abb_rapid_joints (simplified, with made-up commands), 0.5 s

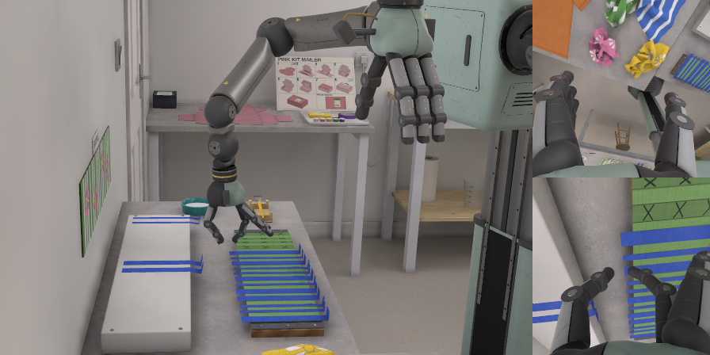R joints 80 52 -116 90 -58 -3 -35, 476 -357 77, -6 2 -100, -95 30 7, 19, tips 0 -20 145, 23 100 132, 0 17 147, -23 103 129. L joints -31 144 27 82 -79 46 -156, 546 422 529, 0 0 -100, 0 -100 0, 126, tips 0 76 145, 23 -74 147, 0 -74 147, -23 -74 147. Torso joints 866. Base. Camera 1093 1246 720, -39 -88 -27, -92 40 3
T_ROB_R: MoveAbsJ [80.4,52.4,-116.2,89.6,-58.1,-2.5,-35.1], v10, fine, tool0;
T_ROB_R: g_MoveTo 18.8;
T_ROB_R: Set_thumb [0.0,-19.6,145.2];
T_ROB_R: Set_index [23.0,99.9,131.6];
T_ROB_R: Set_middle [0.0,17.0,146.6];
T_ROB_R: Set_ring [-23.0,102.6,129.2];
T_ROB_L: MoveAbsJ [-31.2,143.6,26.8,82.0,-78.7,45.6,-155.7], v10, fine, tool0;
T_ROB_L: g_MoveTo 126.1;
T_ROB_L: Set_thumb [0.0,75.7,144.9];
T_ROB_L: Set_index [23.0,-74.1,146.5];
T_ROB_L: Set_middle [0.0,-74.1,146.5];
T_ROB_L: Set_ring [-23.0,-74.1,146.5];
Set_torso [865.6];
Set_base [0.0,0.0,0.0];

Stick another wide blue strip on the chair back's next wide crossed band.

T_ROB_R: MoveAbsJ [80.3,40.6,-114.3,89.9,-54.8,-17.3,-24.3], v300, fine, tool0;
T_ROB_R: g_MoveTo 18.2;
T_ROB_R: Set_thumb [0.0,-18.7,145.3];
T_ROB_R: Set_index [23.0,103.3,128.3];
T_ROB_R: Set_middle [0.0,16.5,146.3];
T_ROB_R: Set_ring [-23.0,103.9,128.3];
T_ROB_L: MoveAbsJ [-31.2,143.5,26.8,82.1,-78.6,45.4,-155.6], v10, fine, tool0;
Set_torso [866.6];
Set_base [-0.1,0.1,0.0];
